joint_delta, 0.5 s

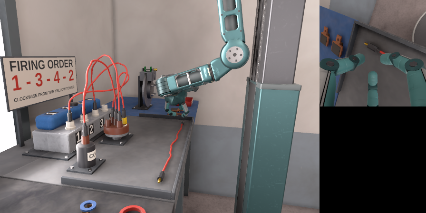R joints 4 -19 89 -75 -93 -68, 201 -203 875, -11 -60 -79, 18 77 -61, 32, tips 0 -24 152, 21 12 152, -21 12 152. Torso joints 836. Base. Camera 98 814 1130, 19 -96 -22, -98 -19 2

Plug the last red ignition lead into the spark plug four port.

R503508460483511516499t500501500i500500500m500500500 B500500500
